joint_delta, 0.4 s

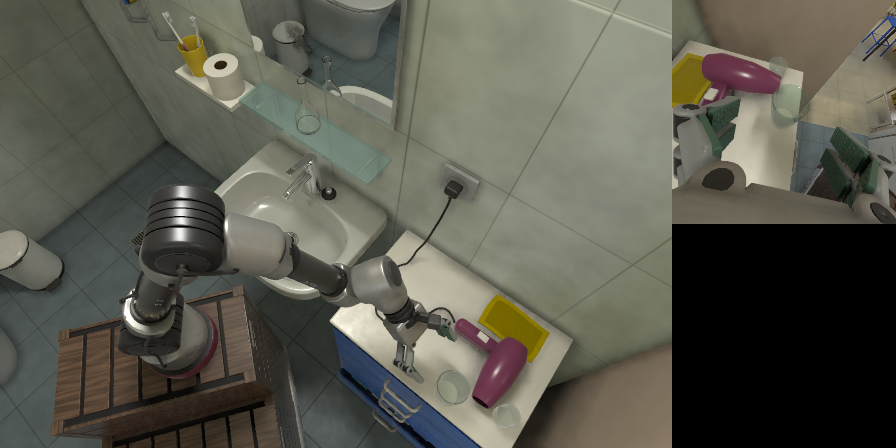R joints 98 24 125 -90 30 -49, 51 -661 151, -57 -36 -74, -54 84 0, 108. Camera -98 -454 1112, 48 -8 -87, -24 -97 -5

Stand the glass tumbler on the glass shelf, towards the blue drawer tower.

R525529473488496507500
